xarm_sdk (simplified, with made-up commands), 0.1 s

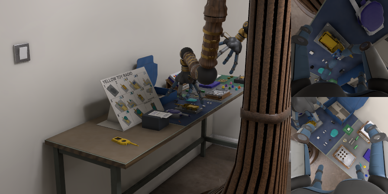R 350 -444 271, 56 26 -78, 6 -96 -27, 195, tips 0 -110 179, 109 0 179, 0 109 179, -109 0 179. L 441 -148 72, 1 0 -100, 1 100 0, 29, tips 0 25 162, 115 0 177, 0 -24 162, -129 0 171. Base. Camera -669 1949 783, 53 -80 -28, -83 -56 -1
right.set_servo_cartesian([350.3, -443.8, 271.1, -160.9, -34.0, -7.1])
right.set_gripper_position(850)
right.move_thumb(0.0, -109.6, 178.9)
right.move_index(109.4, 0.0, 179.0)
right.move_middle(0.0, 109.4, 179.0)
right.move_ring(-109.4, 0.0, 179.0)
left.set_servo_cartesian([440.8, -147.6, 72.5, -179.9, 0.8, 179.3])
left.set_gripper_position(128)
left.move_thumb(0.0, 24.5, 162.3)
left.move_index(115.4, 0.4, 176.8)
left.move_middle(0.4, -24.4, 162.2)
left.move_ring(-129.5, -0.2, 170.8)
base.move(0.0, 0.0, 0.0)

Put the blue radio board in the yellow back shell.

right.set_servo_cartesian([350.2, -443.8, 271.1, -161.0, -34.0, -7.1])
left.set_servo_cartesian([440.9, -147.8, 68.5, -179.8, 0.5, 179.3])
left.set_gripper_position(63)
left.move_thumb(0.0, 19.5, 159.2)
left.move_index(116.2, 0.4, 176.7)
left.move_middle(0.3, -15.4, 156.4)
left.move_ring(-128.9, -0.2, 171.3)
base.move(0.2, 0.2, 0.0)
